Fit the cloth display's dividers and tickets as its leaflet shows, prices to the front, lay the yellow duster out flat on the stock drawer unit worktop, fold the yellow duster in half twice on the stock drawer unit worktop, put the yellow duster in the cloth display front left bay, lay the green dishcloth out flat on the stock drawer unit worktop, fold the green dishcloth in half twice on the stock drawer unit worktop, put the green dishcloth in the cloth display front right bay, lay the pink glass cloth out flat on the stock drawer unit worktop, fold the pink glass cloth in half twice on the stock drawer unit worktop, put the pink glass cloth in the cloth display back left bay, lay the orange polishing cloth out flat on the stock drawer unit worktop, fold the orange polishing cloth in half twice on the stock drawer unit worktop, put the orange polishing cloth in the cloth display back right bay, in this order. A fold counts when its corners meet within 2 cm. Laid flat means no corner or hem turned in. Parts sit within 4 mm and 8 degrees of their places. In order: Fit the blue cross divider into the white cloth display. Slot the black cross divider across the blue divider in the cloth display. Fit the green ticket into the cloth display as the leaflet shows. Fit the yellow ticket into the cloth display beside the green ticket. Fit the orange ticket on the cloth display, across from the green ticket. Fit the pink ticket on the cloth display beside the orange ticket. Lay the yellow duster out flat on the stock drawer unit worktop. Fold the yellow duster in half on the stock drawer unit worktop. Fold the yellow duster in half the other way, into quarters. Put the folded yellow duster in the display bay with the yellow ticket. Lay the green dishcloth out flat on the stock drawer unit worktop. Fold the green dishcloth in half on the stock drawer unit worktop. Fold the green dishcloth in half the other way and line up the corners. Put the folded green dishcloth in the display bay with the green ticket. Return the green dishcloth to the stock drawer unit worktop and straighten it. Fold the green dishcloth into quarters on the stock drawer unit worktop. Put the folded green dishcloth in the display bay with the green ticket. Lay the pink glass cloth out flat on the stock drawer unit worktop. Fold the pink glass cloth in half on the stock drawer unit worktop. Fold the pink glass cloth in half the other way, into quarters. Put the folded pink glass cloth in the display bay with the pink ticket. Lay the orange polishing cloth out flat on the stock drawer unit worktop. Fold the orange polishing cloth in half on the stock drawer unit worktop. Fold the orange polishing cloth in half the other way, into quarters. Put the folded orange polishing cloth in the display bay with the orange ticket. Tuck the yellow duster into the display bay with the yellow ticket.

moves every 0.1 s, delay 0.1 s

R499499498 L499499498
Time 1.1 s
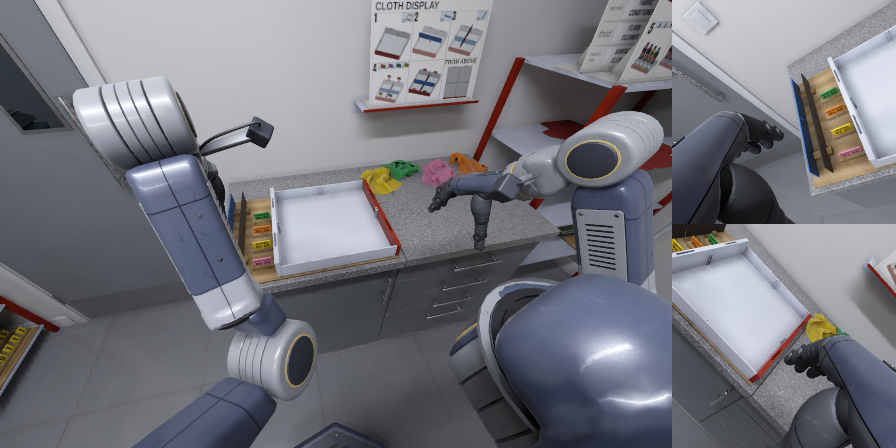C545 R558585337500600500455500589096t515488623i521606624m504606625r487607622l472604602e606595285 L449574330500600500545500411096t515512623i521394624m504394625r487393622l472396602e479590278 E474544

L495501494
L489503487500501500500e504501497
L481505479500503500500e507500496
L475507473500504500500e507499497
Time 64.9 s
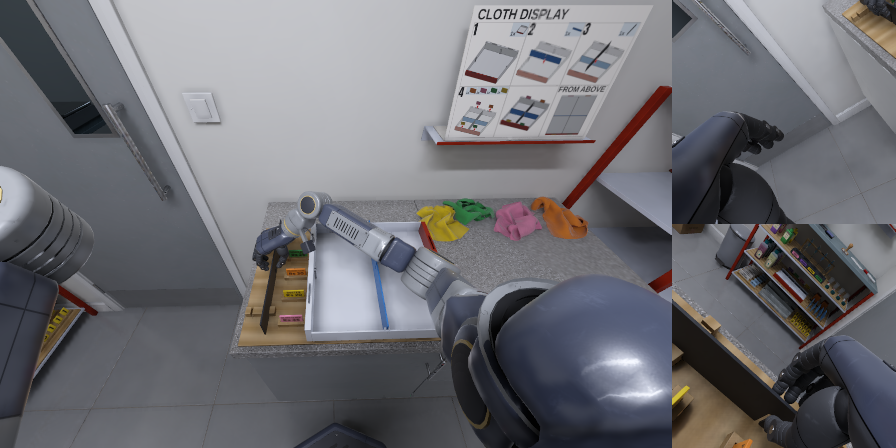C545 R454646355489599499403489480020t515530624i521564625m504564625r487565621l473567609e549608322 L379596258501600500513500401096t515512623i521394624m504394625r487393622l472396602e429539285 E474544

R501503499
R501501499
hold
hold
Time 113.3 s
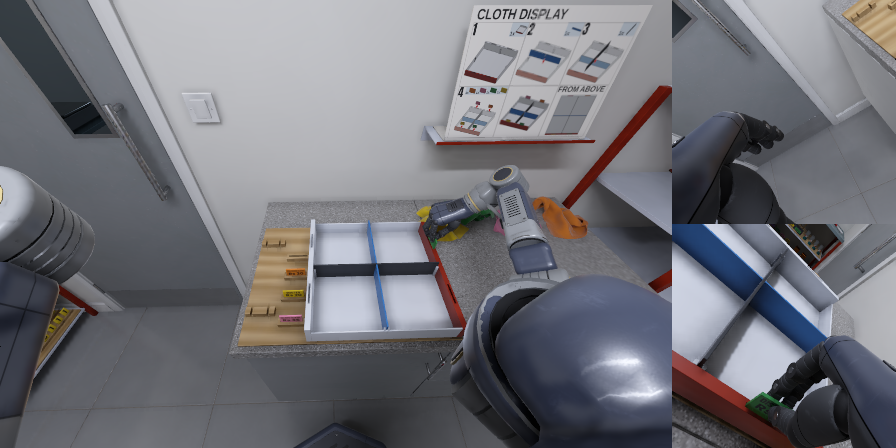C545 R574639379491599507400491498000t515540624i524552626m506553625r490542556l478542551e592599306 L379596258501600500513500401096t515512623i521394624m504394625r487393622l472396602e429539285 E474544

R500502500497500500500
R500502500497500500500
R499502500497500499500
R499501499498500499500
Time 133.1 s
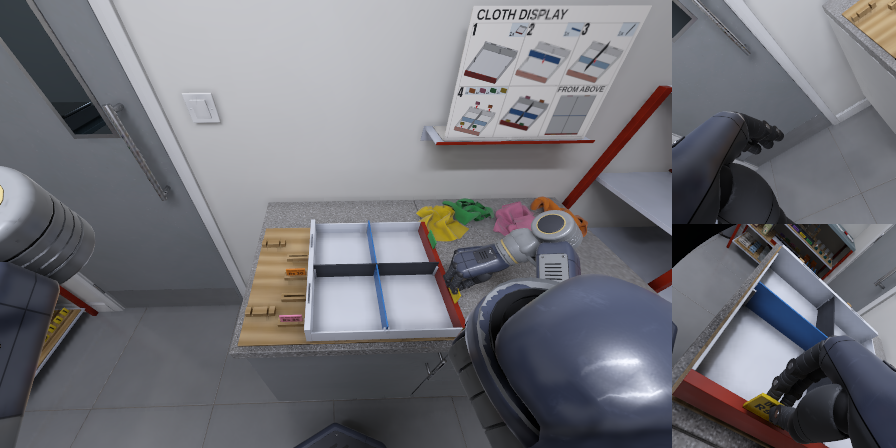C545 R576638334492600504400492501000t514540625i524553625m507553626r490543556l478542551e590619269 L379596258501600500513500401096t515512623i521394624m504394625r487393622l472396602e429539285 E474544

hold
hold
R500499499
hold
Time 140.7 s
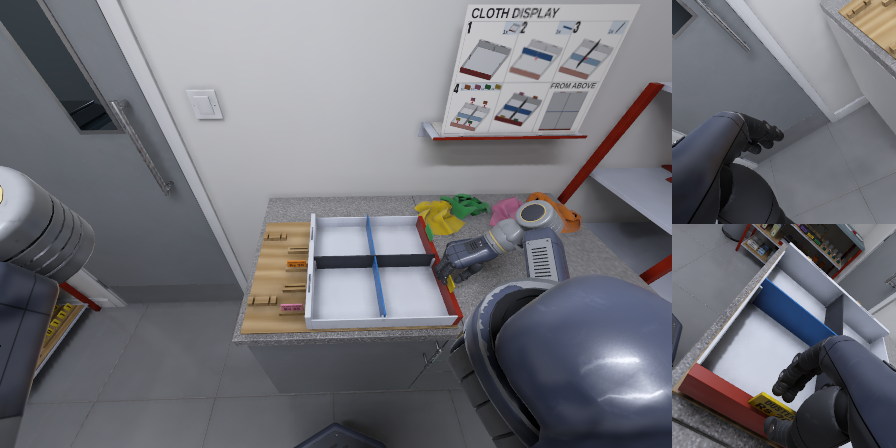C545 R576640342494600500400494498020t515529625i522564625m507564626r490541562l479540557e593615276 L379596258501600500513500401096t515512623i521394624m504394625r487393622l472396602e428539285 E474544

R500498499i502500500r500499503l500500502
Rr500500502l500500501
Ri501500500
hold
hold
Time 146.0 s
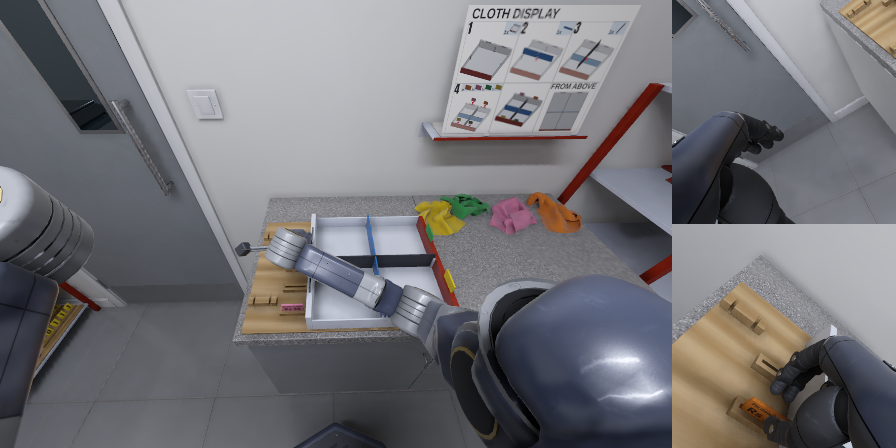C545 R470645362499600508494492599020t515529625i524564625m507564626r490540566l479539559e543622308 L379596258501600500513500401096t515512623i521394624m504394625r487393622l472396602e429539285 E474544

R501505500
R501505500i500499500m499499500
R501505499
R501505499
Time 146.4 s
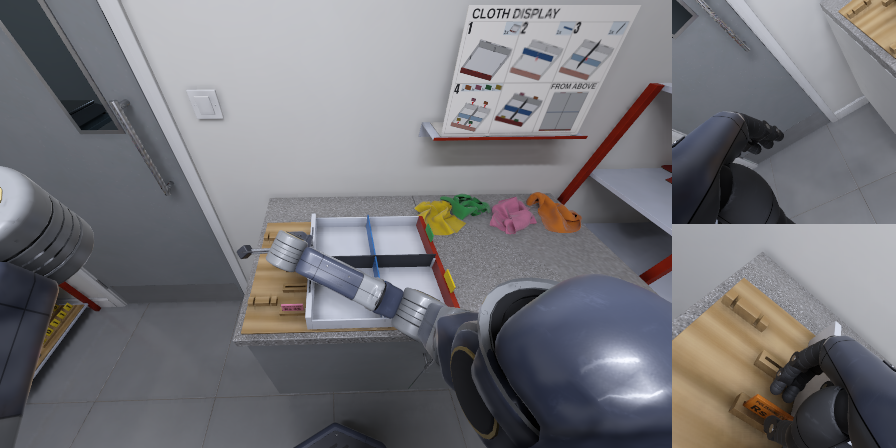C545 R470647362499600508494492599019t515530625i524564625m507564626r490540566l479539559e543622308 L379596258501600500513500401096t515512623i521394624m504394625r487393622l472396602e429539285 E474544

R501504499
R501503500
hold
hold
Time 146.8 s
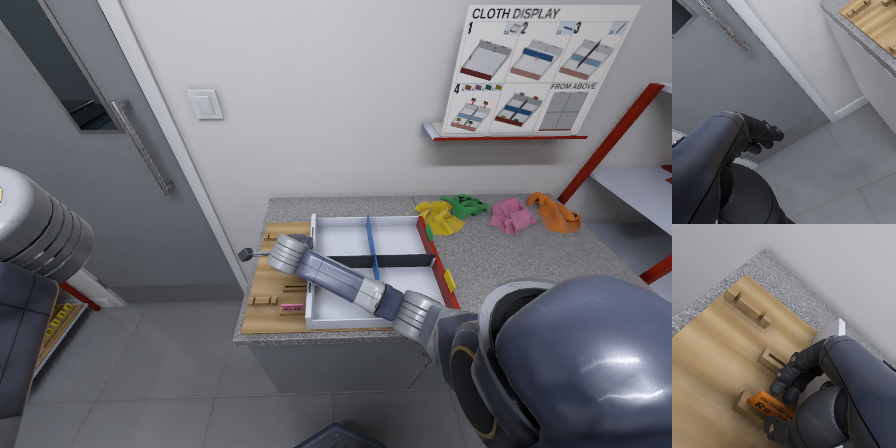C545 R470649362499600508494492599019t515530625i524563625m506563625r490540566l479539559e544623307 L379596258501600500513500401096t515512623i521394624m504394625r487393622l472396602e429539285 E474544

hold
Rt500506500i500495500m500495500
hold
Rt500506500i500495500m500494500
Rt500506500i500495500m500494500
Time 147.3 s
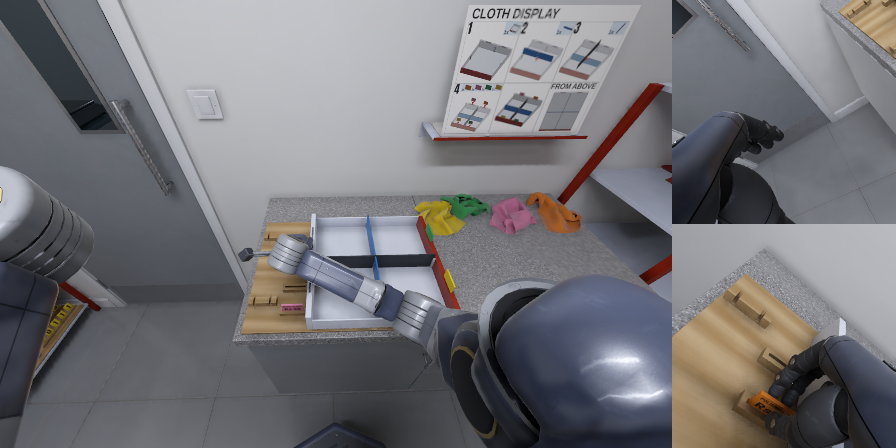C545 R470649362499600508494492599008t515535625i524558625m506558626r490540566l479539559e544623307 L379596258501600500513500401096t515512623i521394624m504394625r487393622l472396602e429539285 E474544

Rt500506500i500495500m500495500
Rt500506500i500494500m500494500
Rt500505498i499497499m500497498
Rt502520492i498491496m500491495r500500498l500500499
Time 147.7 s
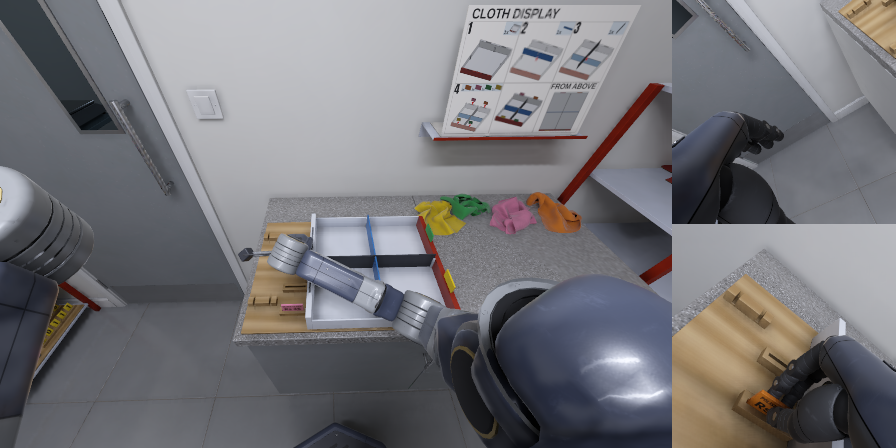C545 R470649362499600508494491599001t515538626i524554626m506554626r490540566l479539559e544623307 L379596258501600500513500401096t515512623i521394624m504394625r487393622l472396602e429539285 E474544

R500500499t504533483i496486493m499486491r500500497l500500497
Rt505537479i496483491m498483489l501500497
Rr500500497
Ri497482491m498482489r500500497l501501498
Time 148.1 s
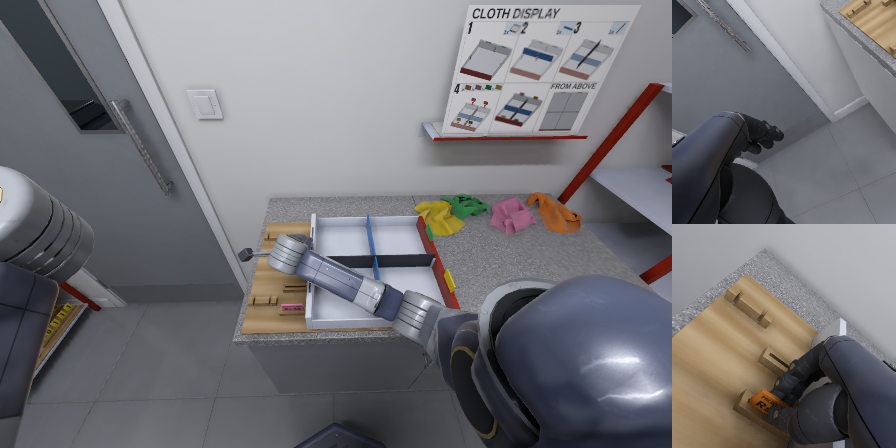C545 R470649362499600508494492599000t515541624i520554625m507553625r490540562l479539556e544623307 L379596258501600500513500401096t515512623i521394624m504394625r487393622l472396602e429539285 E474544

R501497499i500481492m497482490l500500498
R501495499t505535481i498482492r500500497l500500498
R501494499l500500498
R501494499r500501497l500501498
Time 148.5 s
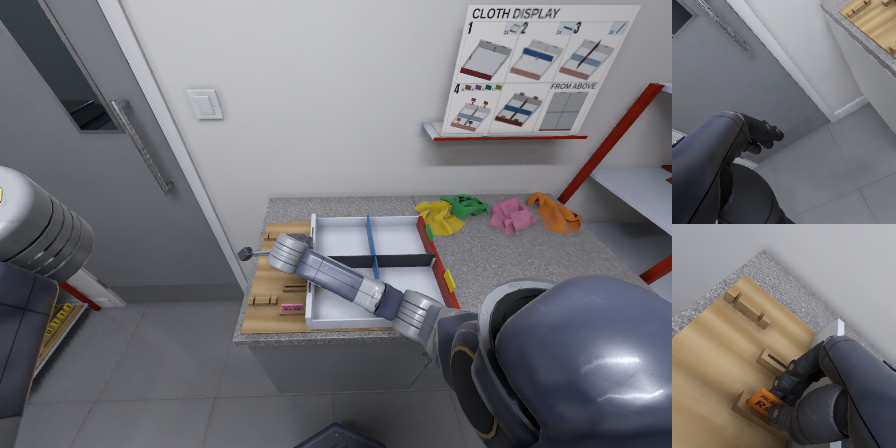C545 R470648362499600508494492599000t517540624i527553625m507553625r490540559l479540554e543623307 L379596258501600500513500401096t515512623i521394624m504394625r487393622l472396602e429539285 E474544

R500493499t503536480i493484492l500501498
R500492499
R500493499r499501499l500501499
R501496499
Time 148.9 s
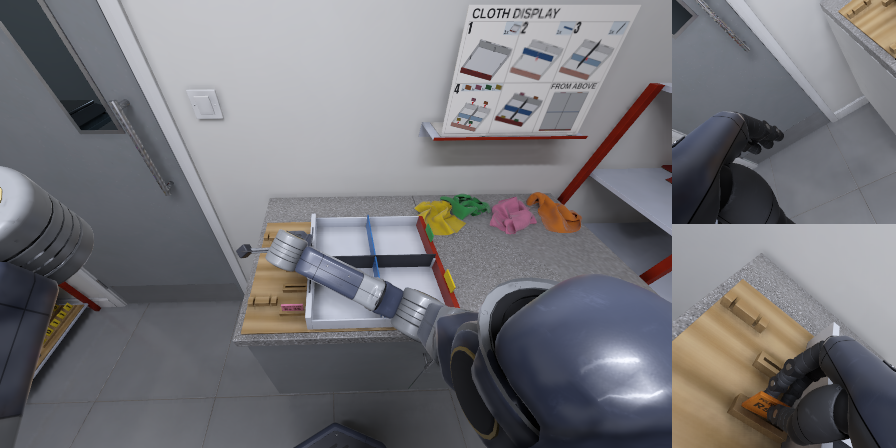C545 R470646362499600509494491599000t516540624i528552625m507553626r490541557l479541552e543622308 L379596258501600500513500401096t515512623i521394624m504394625r487393622l472396602e429539285 E474544

R501498499
Rt504537480r500501499l500500499
hold
R500499499
hold
R501494499
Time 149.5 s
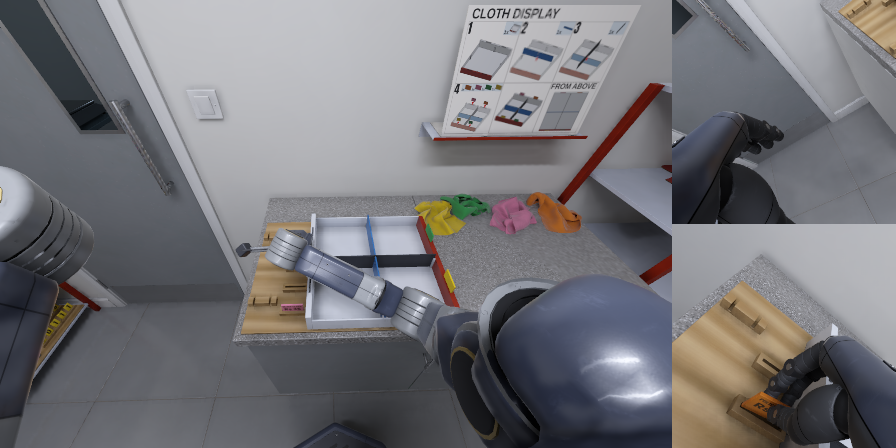C545 R469645362499600508494492599000t516540624i528551625m507553626r490542556l478542551e543622308 L379596258501600500513500401096t515512623i521394624m504394625r487393622l472396602e429539285 E474544

R501484500e498493510
R501474500t505537480m497482489r500501500e497489514
R501467500500498500500e496488515
R502469501500494500500e500489512
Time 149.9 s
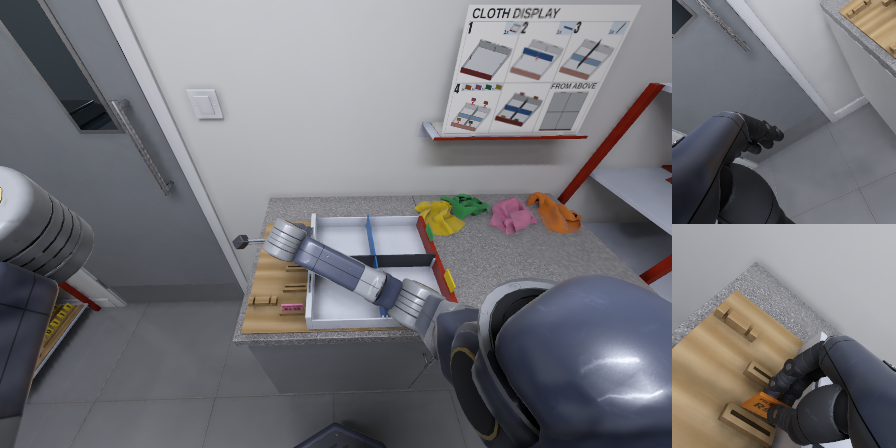C545 R470635362499600508493491599000t516540624i528551625m507553626r490543556l478542551e542618313 L379596258501600500513500401096t515512623i521394624m504394625r487393622l472396602e429539285 E474544

R503477502500488500500e507493508
R505486504500485500500e512496504
R505492505501484500500
R505495506501484500500t506537479i492484492
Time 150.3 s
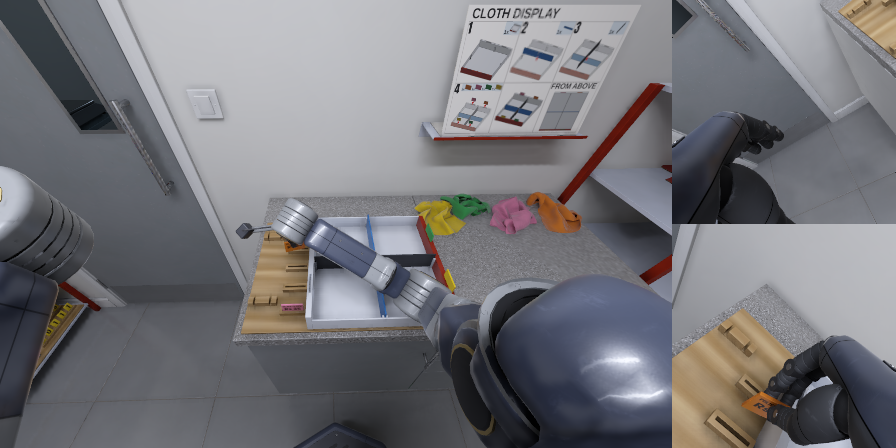C545 R471628364498600509473491596000t516540624i528551625m507553626r490543556l478542551e546616315 L379596258501600500513500401096t515512623i521394624m504394625r487393622l472396602e429539285 E474544

R505498507501484499500
R505498507501483500500
R505499507500483500500
R506499507501484500500
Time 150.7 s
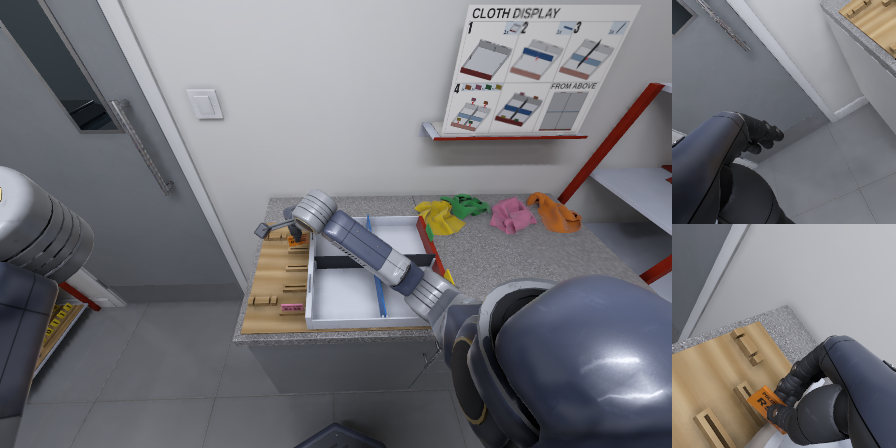C545 R473627368496600509449491586000t517541624i519554625m507551624r490543556l478542551e552616315 L379596258501600500513500401096t515512623i521394624m504394625r487393622l472396602e429539285 E474544

R506499507501484500500
R505499507501484500500
R505499507501484499500e511492505
R505499507501484499500t504536480i500480491m498485491
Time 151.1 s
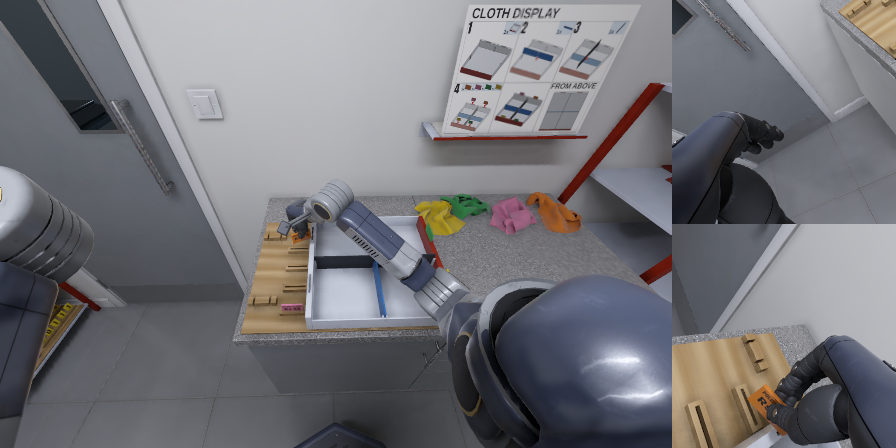C545 R475627371495599509430490571000t517541624i519554625m507551624r490543556l478542551e557614315 L379596258501600500513500401096t515512623i521394624m504394625r487393622l472396602e429539285 E474544

R506499507500484500500
R506499506500484500500
R505499506501484499500t502536480i496481491
R505499507501484499500
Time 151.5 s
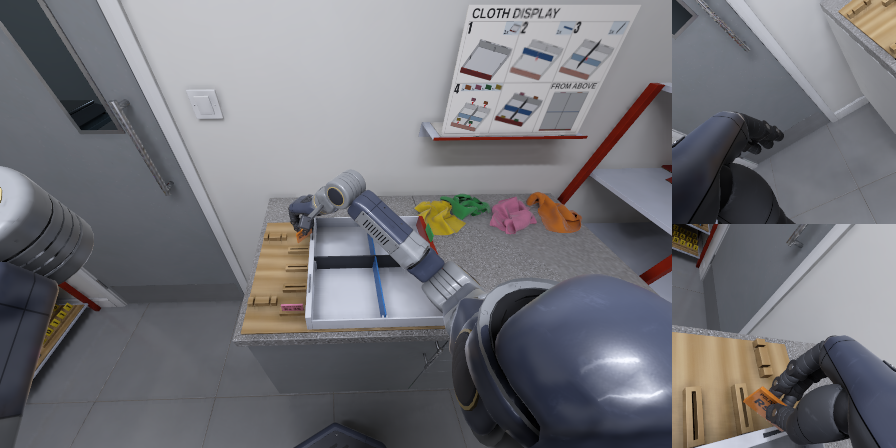C545 R477627374494599509415491551000t518541624i524554626m507552625r490543556l478542551e560611317 L379596258501600500513500401096t515512623i521394624m504394625r487393622l472396602e429539285 E474544

R505499507501484500500
R506499507501484500500
R506499507501484500500
R505499507501484499500
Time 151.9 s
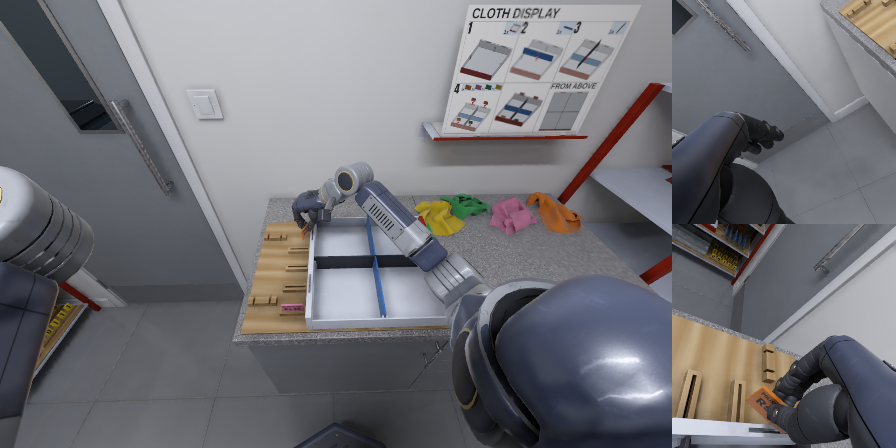C545 R479627378492599508405490529000t517541624i521554626m506552625r490543556l478542551e561608320 L379596258501600500513500401096t515512623i521394624m504394625r487393622l472396602e429539285 E474544

R505499506501484499500
R504499507502484500500t502535480
R504502509503484500500
R503506507503487500500
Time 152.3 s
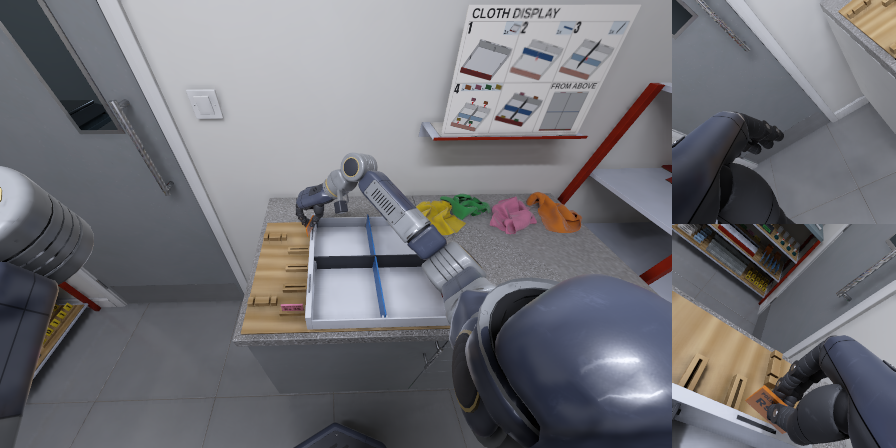C545 R481627382491599509401491505000t517541624i521554626m506552625r490543556l478542551e559603324 L379596258501600500513500401096t515512623i521394624m504394625r487393622l472396602e429539285 E474544

R502511504502493500500e498497503
R501510501t501535480
hold
hold
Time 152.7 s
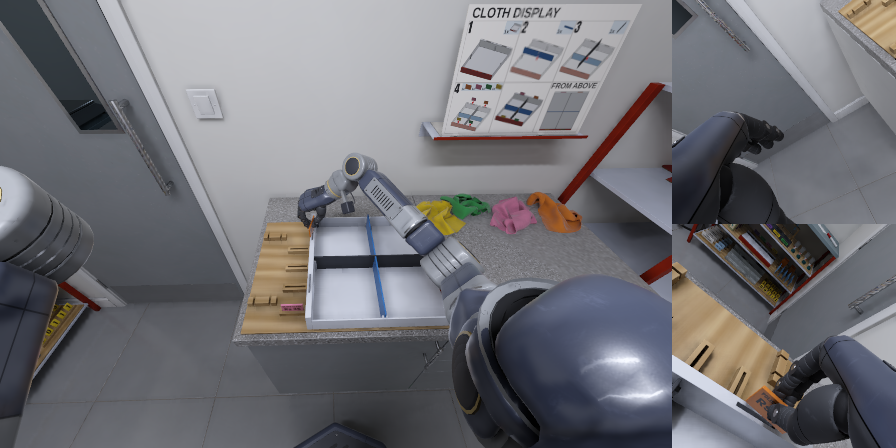C545 R481631383490599510400491498000t516541624i521554626m506552625r490543556l478542551e559603324 L379596258501600500513500401096t515512623i521394624m504394625r487393622l472396602e429539285 E474544

R500500498
hold
hold
Rt500535481
hold
